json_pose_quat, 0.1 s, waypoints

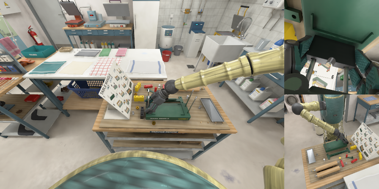R 592 51 96, -9 57 -82, -99 -16 0, 83. Base. Camera 130 14 683, 69 12 -71, 18 -98 0
{"arm": {"position": [0.592, 0.051, 0.096], "rotation": [0.195, -0.725, 0.619, 0.231], "gripper": 0.083}, "base": [0.000, 0.000, 0.000]}

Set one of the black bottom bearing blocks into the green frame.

{"arm": {"position": [0.591, 0.051, 0.094], "rotation": [0.197, -0.722, 0.623, 0.227], "gripper": 0.064}}
